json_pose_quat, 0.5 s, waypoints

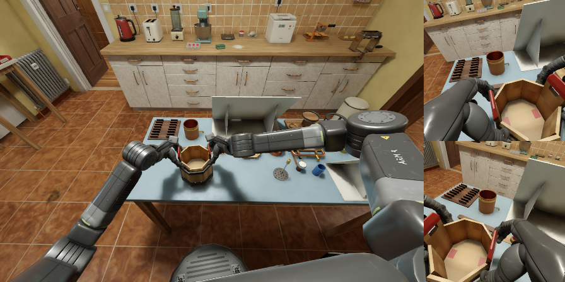R 471 -64 132, 1 44 -90, 99 -11 -5, 64, tips 14 6 124, 24 88 126, 6 82 125, -10 40 62, -21 39 56. L 474 64 134, 0 -44 -90, -100 -8 4, 64, tips 16 -7 124, 23 -89 126, 6 -84 125, -10 -40 64, -21 -39 58. Base. Head -8 48. Camera 66 -12 672, 66 -10 -74, -14 -99 0
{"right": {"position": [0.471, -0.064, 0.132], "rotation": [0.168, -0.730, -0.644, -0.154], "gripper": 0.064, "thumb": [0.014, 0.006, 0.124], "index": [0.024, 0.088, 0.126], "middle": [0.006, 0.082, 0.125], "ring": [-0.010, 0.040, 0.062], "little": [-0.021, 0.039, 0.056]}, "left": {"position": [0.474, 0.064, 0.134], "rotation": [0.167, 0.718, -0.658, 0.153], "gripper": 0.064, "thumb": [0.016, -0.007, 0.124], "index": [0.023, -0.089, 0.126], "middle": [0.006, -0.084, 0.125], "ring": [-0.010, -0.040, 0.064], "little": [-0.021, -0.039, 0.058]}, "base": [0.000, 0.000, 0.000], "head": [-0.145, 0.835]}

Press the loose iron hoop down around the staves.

{"right": {"position": [0.469, -0.061, 0.133], "rotation": [0.163, -0.731, -0.644, -0.156], "gripper": 0.059, "thumb": [0.015, 0.010, 0.124], "index": [0.024, 0.085, 0.125], "middle": [0.006, 0.083, 0.125], "ring": [-0.010, 0.041, 0.062], "little": [-0.021, 0.040, 0.057]}, "left": {"position": [0.473, 0.064, 0.134], "rotation": [0.164, 0.720, -0.657, 0.154], "gripper": 0.066, "thumb": [0.015, -0.007, 0.124], "index": [0.023, -0.085, 0.125], "middle": [0.007, -0.088, 0.125], "ring": [-0.009, -0.040, 0.066], "little": [-0.021, -0.039, 0.060]}, "head": [-0.147, 0.834]}
